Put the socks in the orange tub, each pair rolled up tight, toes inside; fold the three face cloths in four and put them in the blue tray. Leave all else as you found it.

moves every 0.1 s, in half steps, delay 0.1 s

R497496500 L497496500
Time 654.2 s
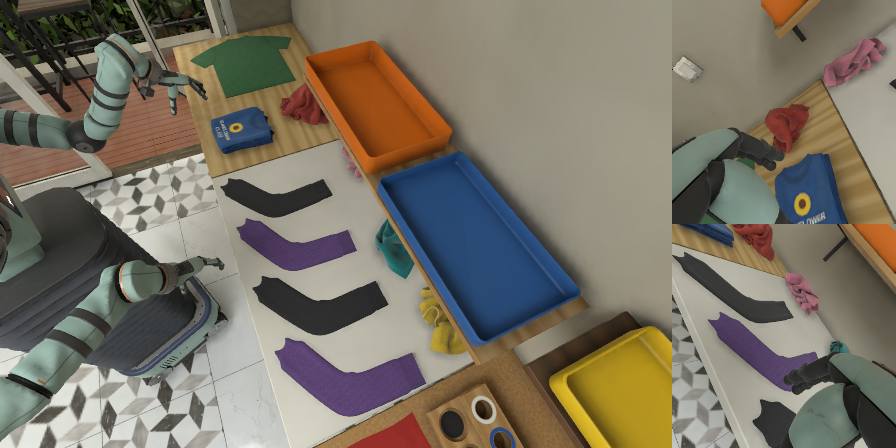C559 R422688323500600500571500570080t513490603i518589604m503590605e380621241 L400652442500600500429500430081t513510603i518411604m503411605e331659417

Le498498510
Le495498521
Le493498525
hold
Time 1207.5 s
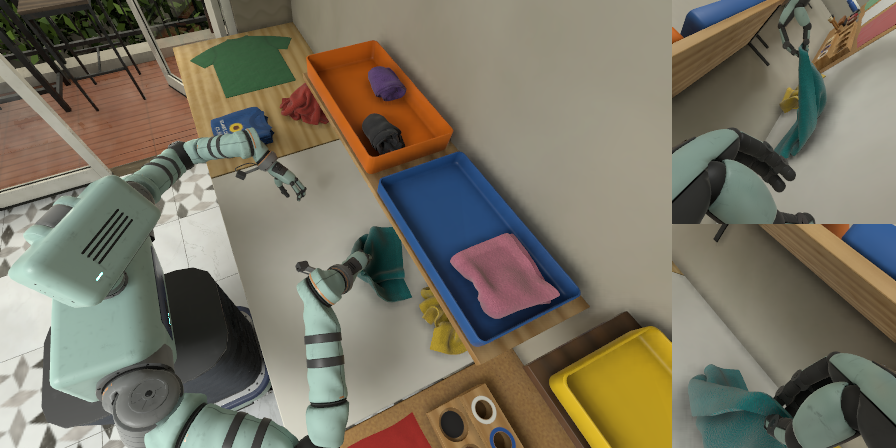C559 R519684332514596526576473560001t514537602i518551605m504550605e497662232 L473698394520596482410525536030t512482604i518439605m503439605e380692429

R464440493501514504500t501513494i498486495
R466438493501514504500i499486495m500493497
R476430497500516506500
R484422504500516506500
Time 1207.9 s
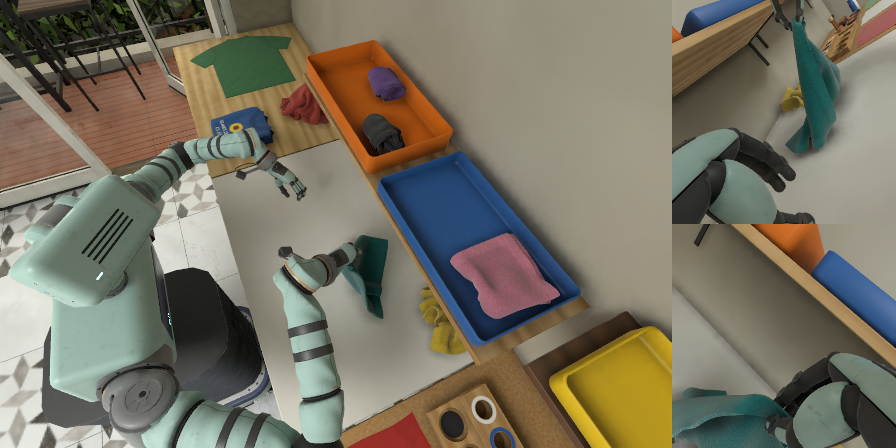C559 R511672330514596525582475551001t513537602i517551605m504550605e498652235 L473698394520596482410525536030t512482604i518439605m503439605e380692429

R487418506501516507500
R490424507503516506500t501514494
R493452504
R496482498500504500500
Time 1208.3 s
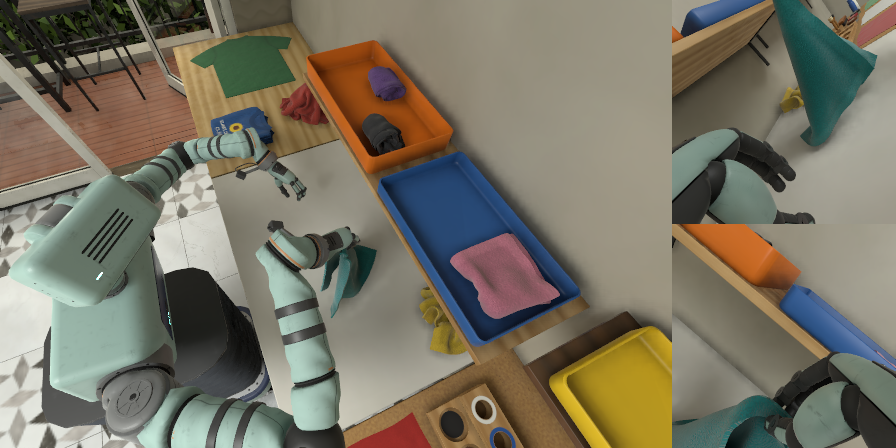C559 R509655332512596524589479540001t514537602i518550605m503550605e497639241 L473698394520596482410525536030t512482604i518439605m503439605e380692429

Ri499486495
hold
R499496499
Rt501515493i498486494
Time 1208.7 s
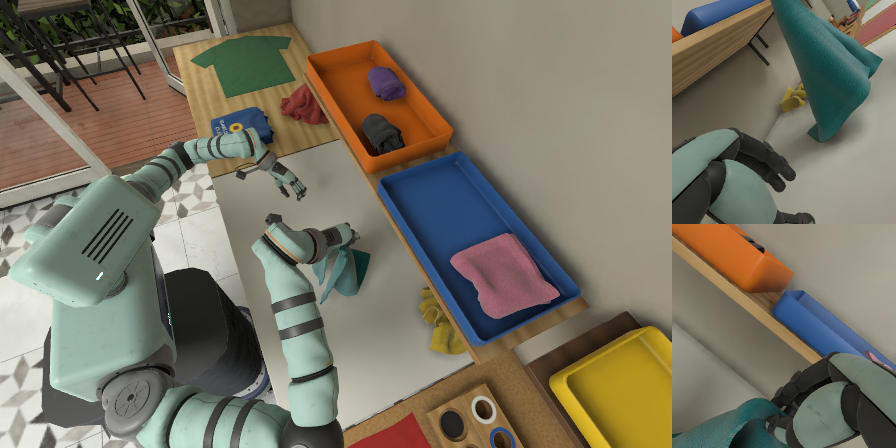C559 R509653332512596524590479538001t514536602i519550605m503550605e496637241 L473698394520596482410525536030t512482604i518439605m503439605e380692429

Rm500493497
hold
R497492497e497492497 L499498499
R497484497e493480495 L499500499
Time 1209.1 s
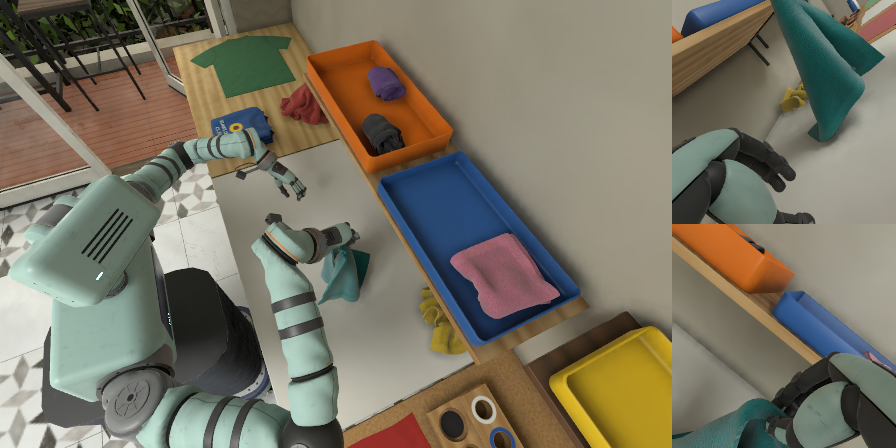C559 R509653332512596524590479538001t513536602i518550605m503550605e496637241 L473698394520596482410526536030t512482604i518439605m503439605e380692429

R494476497e489472494 Le498496489
R494472497e489468494 Le498494486
R497466497e487464495 Le497490481
R499462499e487462495 L499500499e494488478
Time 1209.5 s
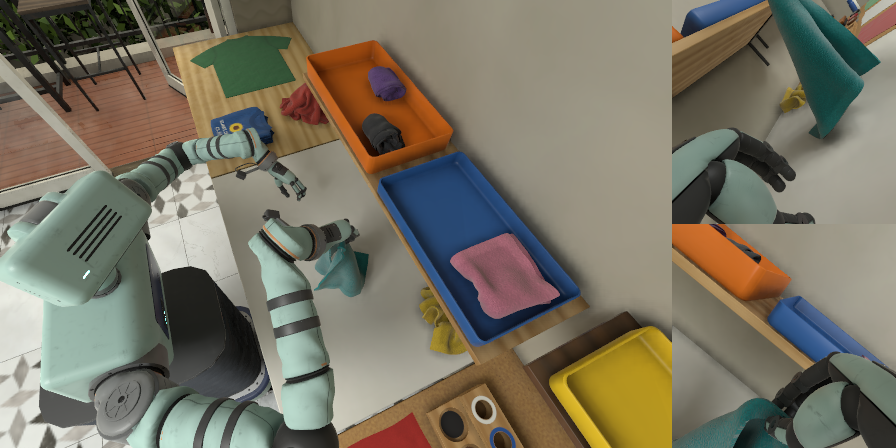C559 R508649332512596524590479538001t513536602i518550605m503549605e494630240 L473698394520596482410526536030t512482604i518439605m503439605e379691428

R499462499e485458495 Le494486476
R497460497501500499500e486458497 Le494484476
R499458499e486460497 Le494482476
R500460497e487460498 L499498499e494480476
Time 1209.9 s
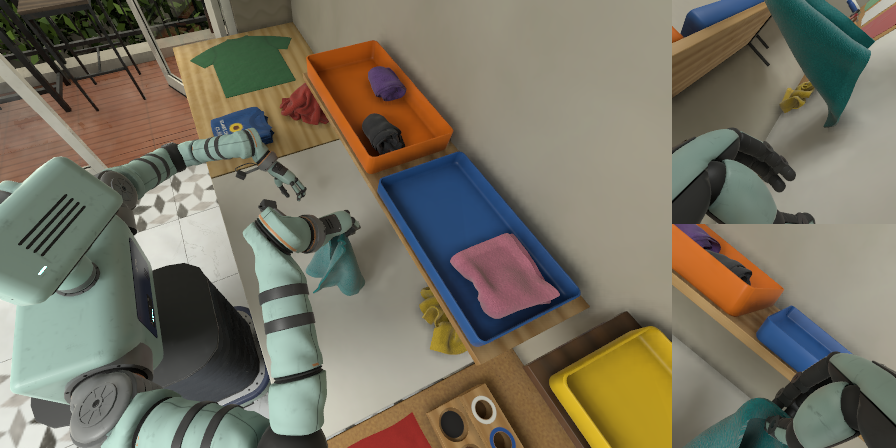C559 R508640332513596524590478538001t513536602i518550605m503549605e491620239 L473698394520596482410526536030t512482604i518439605m503439605e377688423

R500462497e487460498 Le494480476
R499464499e489464499 Le495480477
R500470497e493470501 L497496497e497482481
R500474500e493476501 Le498486486
